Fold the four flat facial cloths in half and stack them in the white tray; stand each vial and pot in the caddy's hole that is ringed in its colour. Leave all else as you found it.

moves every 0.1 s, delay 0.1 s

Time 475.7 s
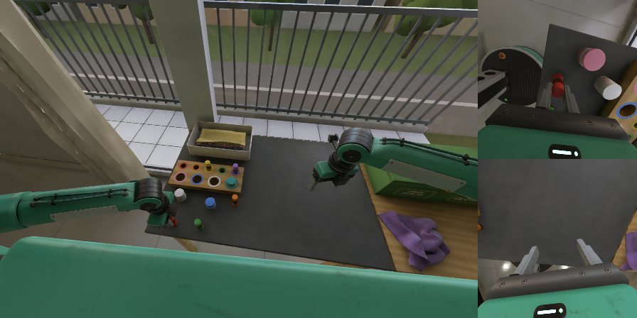C552 R575639328500600500599500514080e652575275 L437669309500600500509500600022e352590280 E505552

L500487499
L500483499
L499480500
L499478501
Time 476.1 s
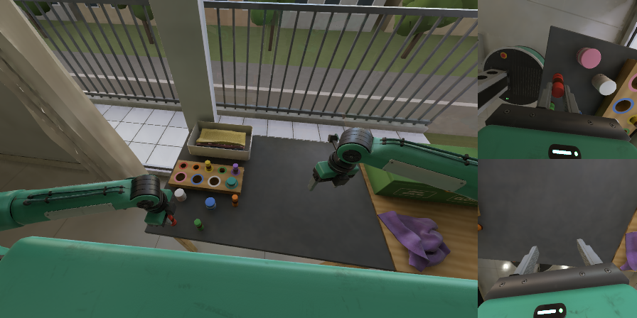C552 R575639328500600500599500514080e652575275 L437663309500600500509500600022e351588280 E505552

L500477503
L500482514
L499489524
L499495530
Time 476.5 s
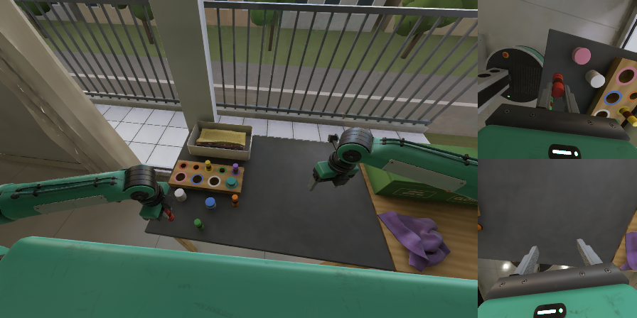C552 R575639328500600500599500514080e652575276 L437655312500600500509500600022e351585281 E505552

L499498531e508501515
L499499531
L500499531
L499499531
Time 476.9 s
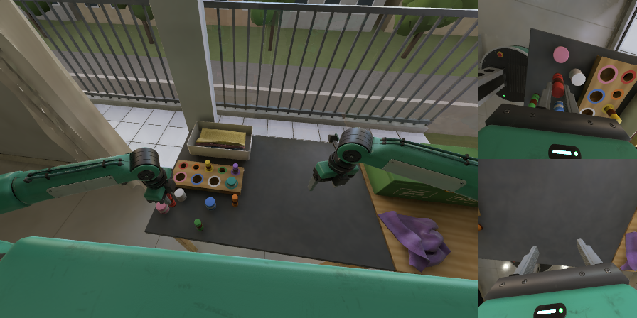C552 R575639328500600500599500514080e652575275 L437653326500600500509500600022e353585287 E505552

L499499531
L499499531
L499499532
L499499531
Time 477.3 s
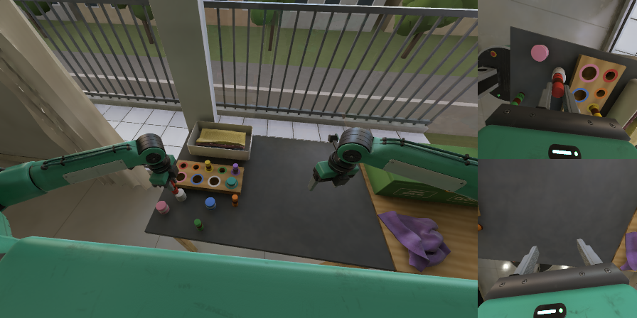C552 R575639328500600500599500514080e652575275 L436653340500600500509500600022e357587292 E505552

L499499531
L499499531
L499499531
L499499531
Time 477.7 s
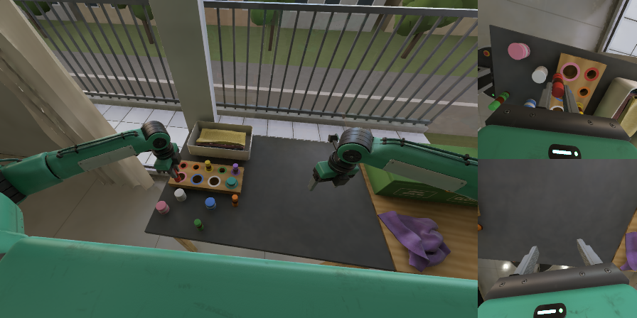C552 R575639328500600500599500514080e652575275 L436653354500600500509500600022e362588298 E505552

L499498531e513500517
L499499531e514500517
L499500531e514501516
L499503526
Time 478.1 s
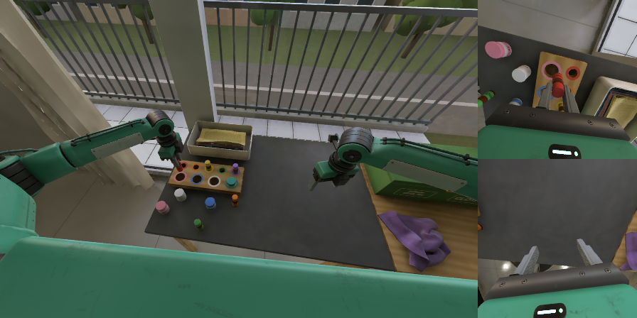C552 R575639327500600500599500514080e652575275 L435653368499600500509500600022e367589305 E505552

L500506521
L499510512
L500513505
L499512501
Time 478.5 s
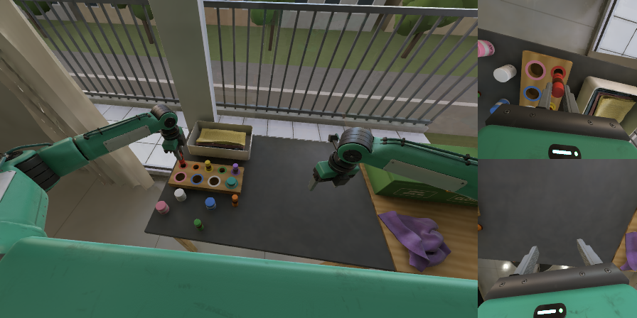C552 R575639327500600500599500514080e652575275 L435656377499600500509500600022e372590309 E505552

L500508500
L500504499
hold
hold
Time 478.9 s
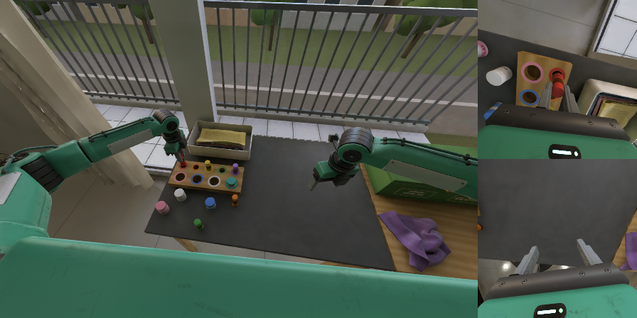C552 R575639327500600500599500514080e652575275 L435660378499600500509500600022e373592309 E505552

hold
L499499498
L498499497
L498500498
hold
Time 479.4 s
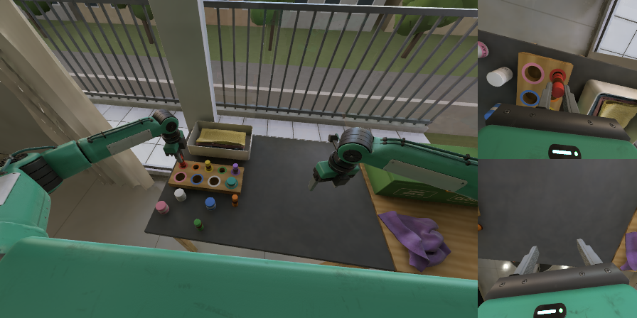C552 R575639327500600500599500514080e652575275 L434660377499600501509500600022e372592309 E505552

L500499499
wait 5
L501500499
hold
L500501499
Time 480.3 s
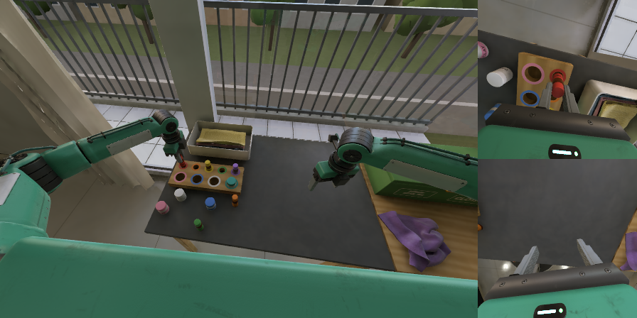C552 R575639327500600500599500514080e652575275 L434660377499600501509500600022e372592309 E505552

L500502500
L500503499
L500503499
L500503499
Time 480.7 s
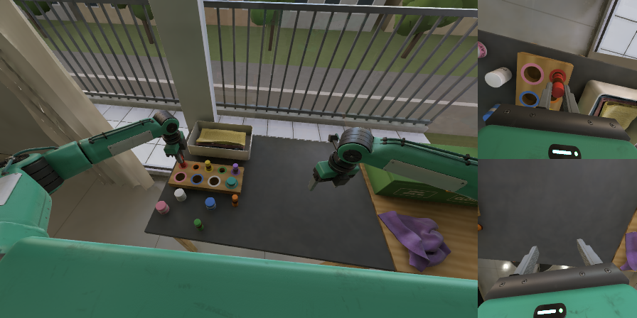C552 R575639327500600500599500514080e652575275 L435662377499600500509500600022e372593309 E505552

L500503499
L500504499
L500504499
L500504499
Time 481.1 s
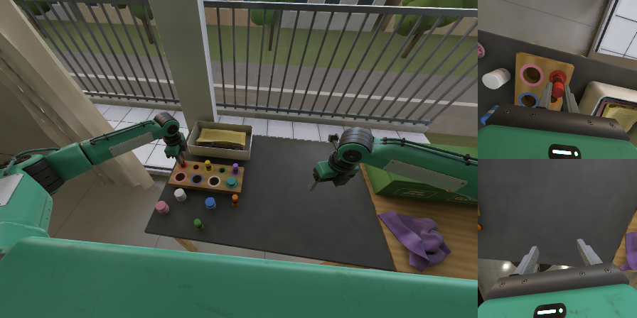C552 R575639327500600500599500514080e652575275 L434664377499600500509500600022e373593309 E505552

L500504499
L500505499
hold
L500501499
